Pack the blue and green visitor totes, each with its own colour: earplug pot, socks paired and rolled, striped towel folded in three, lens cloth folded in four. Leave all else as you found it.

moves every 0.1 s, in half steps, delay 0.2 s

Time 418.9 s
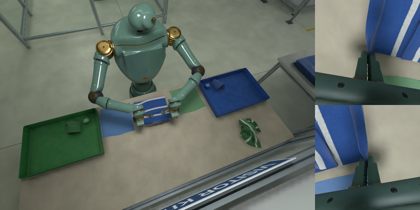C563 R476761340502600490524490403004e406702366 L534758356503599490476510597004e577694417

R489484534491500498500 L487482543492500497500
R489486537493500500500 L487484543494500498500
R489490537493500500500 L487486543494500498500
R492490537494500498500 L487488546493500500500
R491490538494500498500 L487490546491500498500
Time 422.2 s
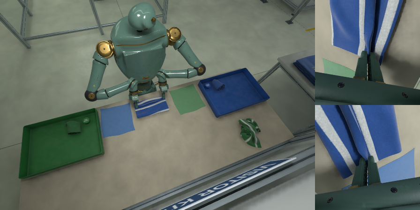C563 R465767380511588454521453414004e393715376 L521767404511588454479547586004e586708434

R499500504508500503507 L498498503509500502507
R499500504510500503500 L499498504512500501500
R499498504513500503506 L499500504513500503507
R498498506515500504500 L498500506515500504500
R498498509515500504503 L498498506516500505508
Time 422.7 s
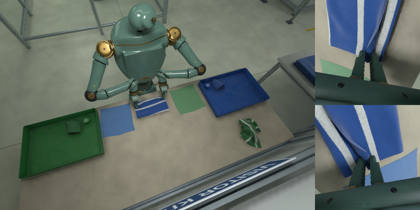C563 R465768381510590458521457412011e393714375 L520767404511591459479542588012e586707433

R497500513518500503500 L497498513516500505500
R495500519518500503500 L497498518516500505500
R494498528519500505500 L492498527519500505500
R492496534519500505500 L491496531519498505500
R492494534519502505500 L491494531519498505500
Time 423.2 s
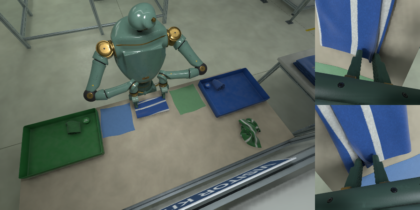C563 R464768383507596472523471407022e393711374 L520767407507596472478529593022e587704432

R492490530518504503500 L492490527516494505500
R497482520514512501500 L495480516514488505500
R498474509513518500500 L497472508511482506500
R499470502510522500500 L499472502509476505500
R500472500510526500505 L500474497508474506505
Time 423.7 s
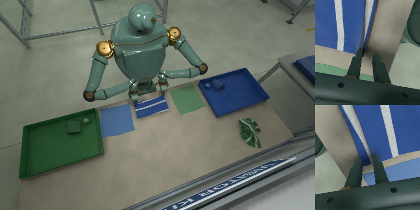C563 R462765391503599487519487403022e393710373 L518765413504599487472513595022e587701431

R500482497508530499500 L501482496508470506500
R502492494508534496500 L503492492505468506500
R500498493506536495500 L503498490504466505500
R500500493506536495500 L503500490502464507500
R501500496506534495500 L503500490502464507500
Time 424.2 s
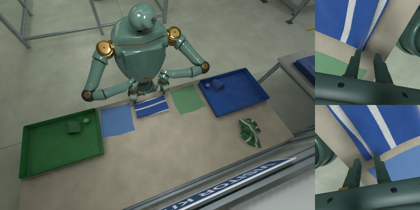C563 R463760390502600495495495400027e393705370 L518760413500600495449505586027e589697430

R502500494505534496503 L503500490504464508503
R500500493505536496500 L503498490504464508500
R500500493506536495503 L503498490504466505500
R502500494506536495500 L503500490504466505500
R502498494506534495500 L501500488502464507503
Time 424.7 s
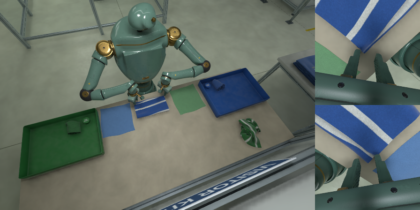C563 R463760388505600499463501407030e390705371 L519760410495600497424498565030e591697432

R500498493506534495500 L503500490502464507500
R500500493506536495504 L503498490502464507500
R500500493505536496500 L503498490504464508500
R502498494505536496500 L504500488504464508504
R502498494506536495500e487506510 L504500488502464507500
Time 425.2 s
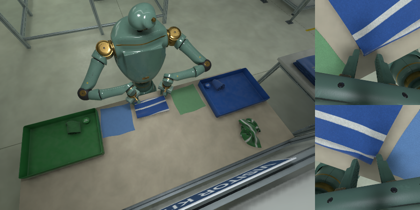C563 R463760387510599503436509424036e387704372 L520760407490600498408492538033e592696434

R500500493506536495503 L501498488504466505500
R500500493506534495500 L501498488504466505500
R502498491506534495500 L503500487502464507504
R503498492506536495500 L504500488504464508500
R502500494505534496503 L503498490504466508500
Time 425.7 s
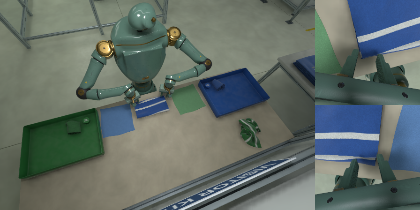C563 R464760385515599504416515449039e384705374 L521760404485599498401485507037e594696436

R501500496505530496500 L502498491502470507500
R501500496505522496500 L503500492502478504500
R500498497501512498500 L501500496502488501500
L500498497500496500504
L500498500
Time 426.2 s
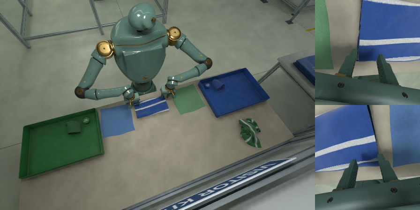C563 R464760383520598505405520475042e381705376 L521760401480598496404480478041e595697439

R500500500500500500500 L502500501500500500497
L499500502500500500500
hold
hold
hold
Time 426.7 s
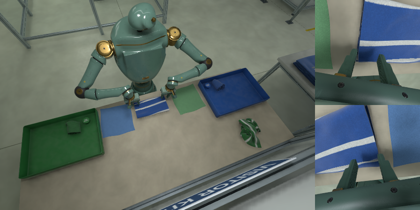C563 R464760382520598504405520477042e381705376 L521760401480598495405480476042e595697439

R500508500501500498500 L500508500499500502500
R500520497500498497500 L501520498499498502500
R501530496501498496500 L501530498499496504500
R501534496501496496500 L500534497499496504500
R501532496 L501532498
R500526497500498497500 L500528500499498502500
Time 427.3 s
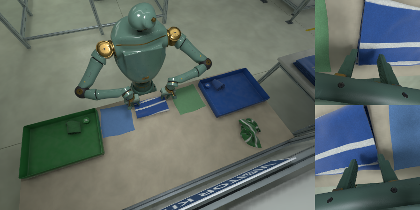C563 R464764382521598505406522476042e380706377 L521763400479598495406478475042e595699440

R500522500 L500522500
R499520502 L500520500
R499516502 L500516500
R498512499 L500512500
R500506500 L500506500
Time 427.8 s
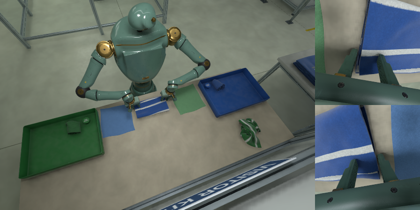C563 R464771381523597506406524474042e380709380 L521771400477597494406476474042e594703442

hold
hold
R502504501501500498496 L497504500500500503495
R504506501502500494492 L496504499498500506500
R506504502502500494495 L494504498498500506496
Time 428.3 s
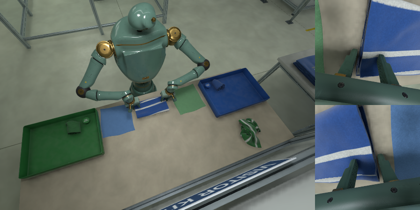C563 R464772381523597506406524474042e380710380 L521772400477597494406477474042e594704442

R509504502502500494493 L492504497498500506492
R510506503503500492500 L492504497498500506500
R509504502502500491494 L492504497498500506492
R508504503500500493500 L490504497498500509500
R509504502502500494495 L492502497498500509495
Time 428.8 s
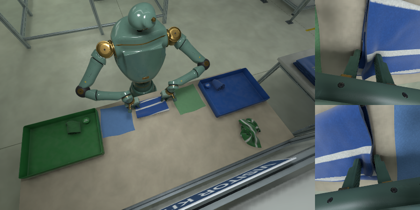C563 R465772382528596507408529475022e379710381 L520772399473596492407472475022e594704443

R510504503502500494500 L494504498498500506500
R509504502502500494500 L494502498498500506500
R504504501501500496492 L496502499499500504493
L497504500
L500504500500500500496
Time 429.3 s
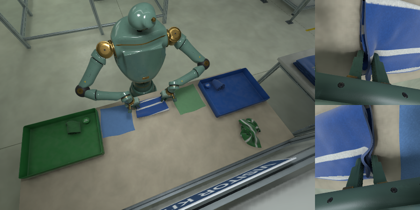C563 R467772382532594509409534475012e378711382 L519772399467594491409466475013e595705445

hold
R500506500500500500496 L500502500501500498495
hold
R499506502502500501497
hold
R499506502499500502497 L500504500500500500496
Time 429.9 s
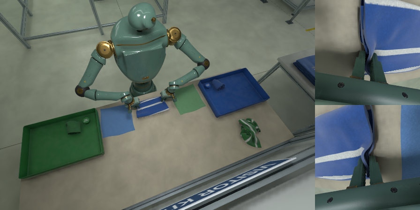C563 R467772382534594509410535475009e377711382 L518772399467594491409466475011e594705445

hold
R499506502500500503497
hold
hold
R499502502 L500498500500500497500
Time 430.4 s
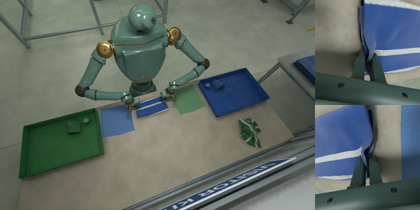C563 R467772382533594508410534475008e378711382 L518772399467594491409466475011e595705445

R498496499 L501492498
R501488496500500503500 L504484495501500496500
R500480493499500504500 L503478492
R502474491498500506497 L503474492501500496500
R503472492 L503472492502500494500
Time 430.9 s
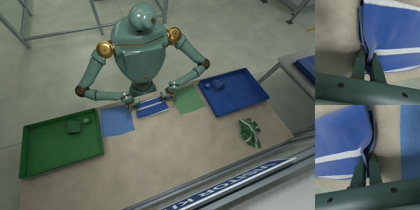C563 R467771381532594509409533475008e378710381 L519771398468594491409467475010e595705444

R505470491499500504500 L505470491
R504468488499500504500 L506468489501500496500
R507464485499500504500 L508464486501498496500
R509462485499498504500 L509462485
R511460483 L511460483502498497500
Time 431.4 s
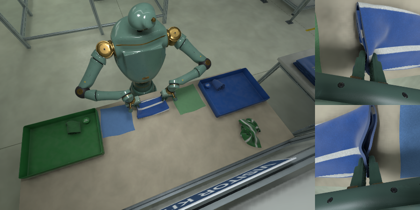C563 R468764379528596507408529474008e381707377 L520763396472596492408471475010e595700441

R512458481500498503500 L512460481501498496500
R510458480499498504500 L510458480501498496500
R510458480499498504500 L510458480501498496500
R510460480500498503500 L512458481
R512458481500498503500 L511458483501498496500
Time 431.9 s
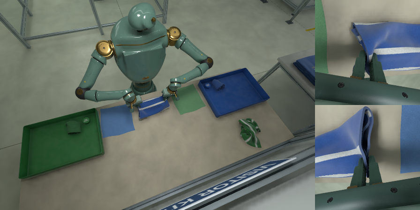C563 R471753374525597507407526473008e385701372 L523753391475597492407474473010e596693437

R510458480499498504500 L512458481501496496500
R510458480499498504500 L512458481
R513460480 L513460483501498498500
R515460481498498503500 L513460483501498496500
R517462481 L517462481
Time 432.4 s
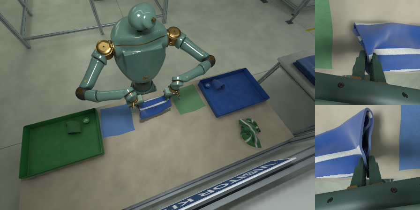C563 R474743369522597507407523471008e390695367 L526742386478597492407477471010e596686434

R519464479499498502500 L520462480
R521464479500498503500 L522464481501498498500
R521464479 L522464481
R521464479499498502500 L521464483
R520466480 L521466483
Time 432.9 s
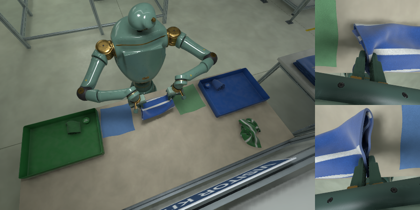C563 R479733363520598507407522470008e396688363 L530733381480598493407479470010e596679433

R517472485 L515472487501498498500
R512482491e515496497 L512482491
R504490495 L505490496e500502500
hold
hold
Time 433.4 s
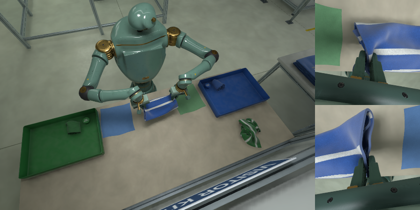C563 R483725359520598507407521469008e402684361 L535725377481598493407480468010e596674433

hold
hold
R508496496 L508496496
R519494492 L520494490
R535490484 L535490484
R544488479 L547486478
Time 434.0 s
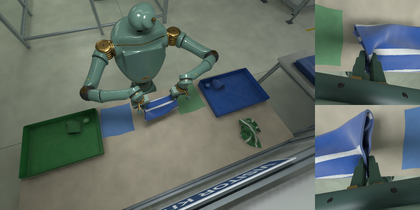C563 R485725358520598507407521469008e402684361 L536725376481598493407480468010e596675433

R552484475 L554484476
R554484473 L555484474498500499500
R554484473 L555484474
R554484473 L555484474
R555482474 L555484474
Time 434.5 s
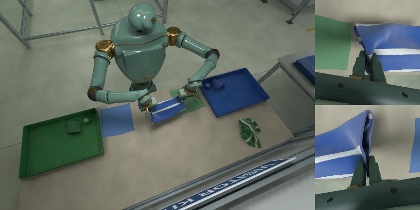C563 R497722351519598507407521469008e415681359 L549721370481598493407480469010e598674435

R555484474 L555484474
R554484473 L552484475
R549484475 L549484475
R539488482 L539488482
R527490488 L527492488
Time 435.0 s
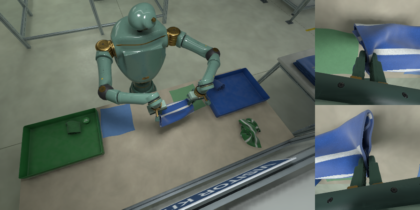C563 R511718344519598507407521469008e430678359 L563717363481598493407480469010e598672435

R512494494 L512494494
hold
hold
hold
hold
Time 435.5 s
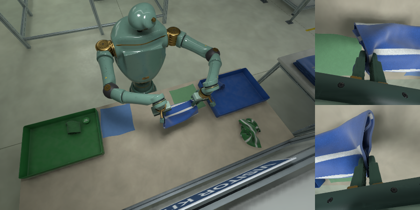C563 R516716342520598507407521469008e438676361 L568716361481598493407480469010e597671434

B500502500
B500506500
B500511500
L503500502 B500517500
B500523500
B500528500
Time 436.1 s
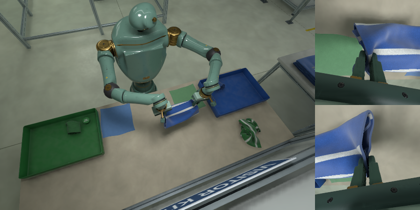C563 R518716343520598507407521469008e440676361 L569716361482598493407480468010e600671435

B500534500
B500539500
B500544500
B500547500
B500551500
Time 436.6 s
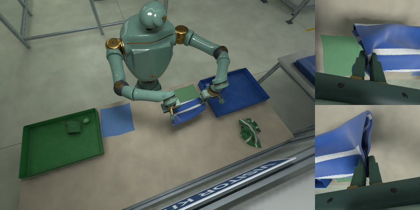C563 R533716348520598507407521469008e454676367 L584716367482598493407480468010e614671440

B499555500
B499558500
B500560500
B500561500
B500563500
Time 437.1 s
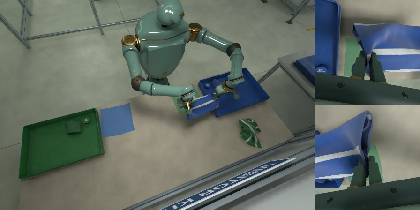C563 R558716357520598507407521469008e480676376 L610716376481598493407480468010e640671449

B500563500
B500564500
B499563500
B499562500
B500560500
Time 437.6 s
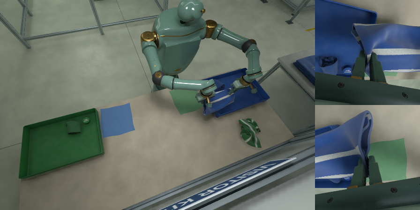C563 R589716368520598507407521469008e511676387 L641716387481598493407480468010e670671460

B500558500
B500555500
B500553500
B500548500
B500544500
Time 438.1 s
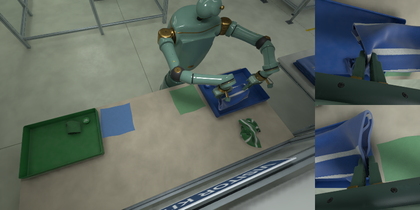C563 R618716379520598507407521469008e540676397 L670716397481598493407480469010e699671471

L497498500500500500500 B500540500
L497498500 B500535500
B500529500
B500524500
B499519500
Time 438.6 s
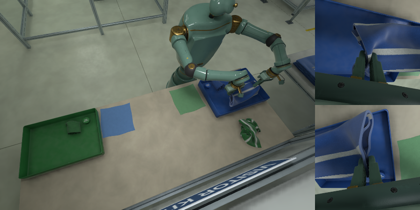C563 R639716386520598507407521469008e561676405 L691716405481598493407480469010e720671478

B499513500
hold
hold
hold
hold
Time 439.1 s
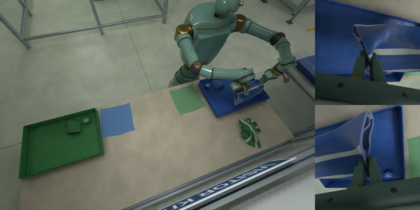C563 R647716390520598507407521469008e569676408 L699716408481598493407480469010e728671481

hold
hold
hold
R499510504 L499510504
R503524510 L503524510
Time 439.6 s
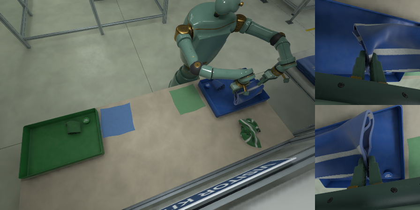C563 R647716389520598507407521469008e569676408 L699716408481598493407480469010e728671481

R508542516 L508542516
R510554520 L510556520
R510562523 L512562524
R510562523 L512564524
R509562522 L510564523
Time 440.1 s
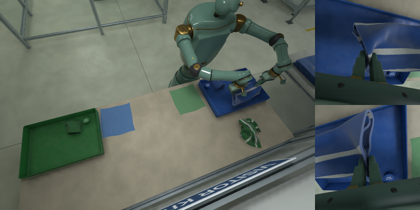C563 R648724392520598507407521469008e569681408 L700724410481598493407480469010e730676484

R509562522500498500500 L509562522500498500500
R507558518 L507558518
R502554514 L505554514
R498548509499500502500 L503550510
R497546508 L500548507
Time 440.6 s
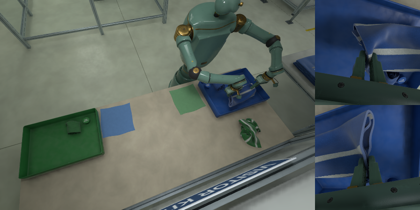C563 R651741397520598507408521468008e570691411 L702741416481598493407479468010e732684490

R495546506 L498546506
R496546505 L498544506
R497542508 L497542508
R495538509 L497538510
R495534509 L497534510
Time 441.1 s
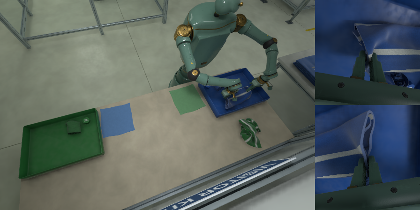C563 R650754399519598507407520468008e570698413 L702754418480598493407479468010e731690491

R494532511 L496532512
R496530512 L496530512
R495530514 L495528514
R495530514 L496528512
R496526512 L496528512
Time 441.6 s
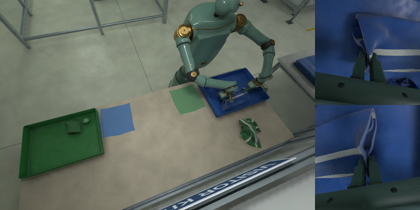C563 R650763401519598507407521468008e569703415 L701763420480598493407479468010e730694493

R495522509 L497522510
R497514508 L497514508
R498506503
R499502502 L499502502
hold
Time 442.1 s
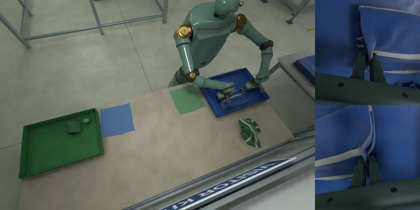C563 R649769404519598507407521468008e568707416 L700769423480598493407479468010e730697494

hold
R497500500 L502498501501500498505
R496498499500500503510 L505498504501500498514
R491498498499500504500 L508498503501500496507
R491496498498500506511 L508498503502500494504
R490496497498500506500 L508496503502500494500
